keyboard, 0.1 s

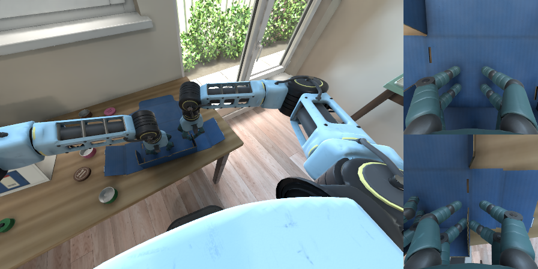R -42 483 338, -4 99 10, 94 0 35, 29, tips 19 -23 131, 19 23 131, -19 3 125, -19 -12 132. L -179 512 291, -9 97 24, 94 0 34, 36, tips 19 26 131, 19 -26 131, -19 -26 131, -19 26 131. Base. Head -20 55. Camera 535, 0 82 57, 100 0 0

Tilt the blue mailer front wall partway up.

R> z4 thumb 0 -3 0 index 0 3 0 middle 0 2 0 ring 0 -3 0 L> middle 0 -1 -1
